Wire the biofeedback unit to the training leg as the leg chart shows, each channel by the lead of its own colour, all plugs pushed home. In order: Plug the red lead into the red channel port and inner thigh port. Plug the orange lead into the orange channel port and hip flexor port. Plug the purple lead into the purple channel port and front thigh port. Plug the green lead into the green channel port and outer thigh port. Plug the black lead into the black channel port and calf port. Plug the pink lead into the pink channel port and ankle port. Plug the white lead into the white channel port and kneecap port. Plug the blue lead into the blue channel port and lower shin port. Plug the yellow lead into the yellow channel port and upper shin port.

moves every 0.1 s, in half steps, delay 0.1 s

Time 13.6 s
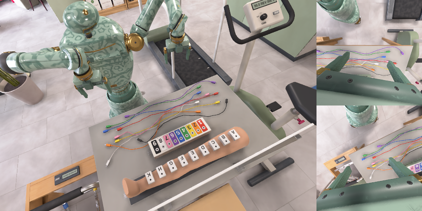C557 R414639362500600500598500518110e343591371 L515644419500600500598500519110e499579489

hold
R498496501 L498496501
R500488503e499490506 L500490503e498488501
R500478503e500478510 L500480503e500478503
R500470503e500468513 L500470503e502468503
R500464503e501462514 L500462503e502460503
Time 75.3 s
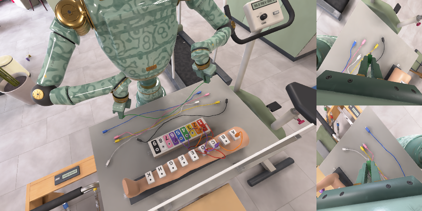C557 R446658340482596480512522597011e384604337 L556655386528596496572476435011e585616445

R589446481490516475500 L512428427476484514500
R594454480490516475500 L510432426476484514500
R598464482492514473500 L509440421476484514500
R601474479492514473500 L512450415474484515500
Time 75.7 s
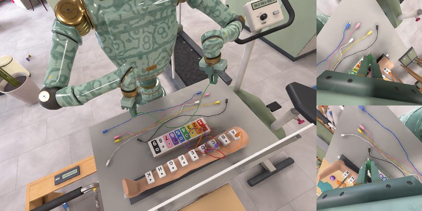C557 R463649337496597476525524594011e396603332 L559643372520597484581474447011e588610437

R602482481492514473500 L511462407474484515500e479518463
R605488481491514472500 L510472403476484514500e468530459
R605490481491514472500 L510480403476484514500
R604490480491516472500 L509484401476484514500
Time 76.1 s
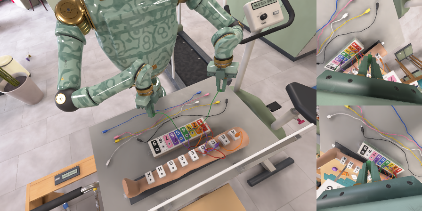C557 R486646333511595470540523589011e411607332 L561636351512594469589476461011e583614428

R602490481491516472500 L511486400474484513500
R602492481491514472500 L511486400474484513500
R602498481491514472500 L511488400473484514500
R602510481491514472500 L511492400473484514500e461514457
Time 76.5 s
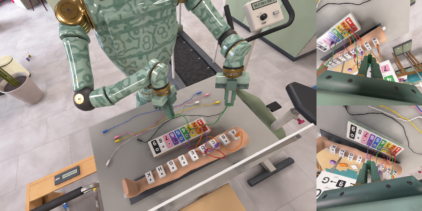C557 R511645328527588461556518581011e425611335 L564633327507588452596481478011e575617418

R587536485491514472500 L510508406474484513500e460516465
R560568489489514473500 L507534415474484513500
R532592495489514473500 L505562438474484513500
R513604500491514472500 L502586468476484514500
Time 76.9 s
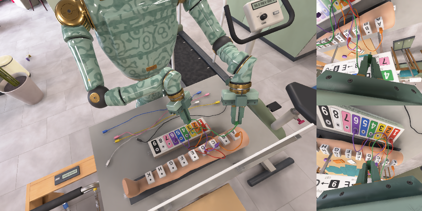C557 R522657326537580453566513574011e431618342 L566640312505580440599487491011e568621413

R501604502491514472500 L501594489476484514500
R497596502491516472500e477540536 L500588500474484513500
R495582504491514476500 L500574503477484513500
R495564504492510481500 L500562503483488511500
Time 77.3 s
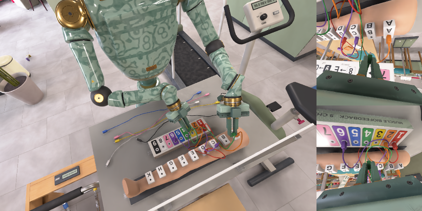C557 R523677326546569444576503565011e427626350 L566658310505568427600497504011e562630422

R497542502494506487500 L500540503488492507500
R496522501 L498518504
L498506504
hold
